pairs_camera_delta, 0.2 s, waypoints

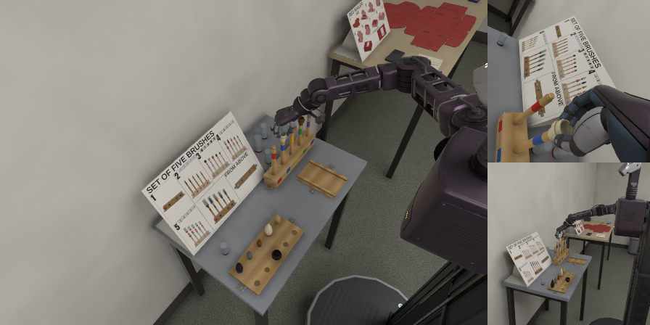R 136 -99 1151, -1 57 82, -99 10 -8, 18, tips 12 23 104, 20 53 105, 4 54 104, -9 36 47, -18 35 43. Base. Camera 1058, -7 -63 -77

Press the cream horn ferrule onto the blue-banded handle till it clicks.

position x=+4 y=+7 z=+9 rotation rx=-0.3 ry=+0.7 rz=-0.7 grip=-15 thumb thumb_x=+3 thumb_y=+24 thumb_z=-9 index index_x=-2 index_y=-11 index_z=-3 middle middle_x=+0 middle_y=-12 middle_z=-4 ring ring_x=+0 ring_y=+0 ring_z=+0 little little_x=+0 little_y=+0 little_z=+0 | base forward=+0 left=+0 turn_left=+0.0
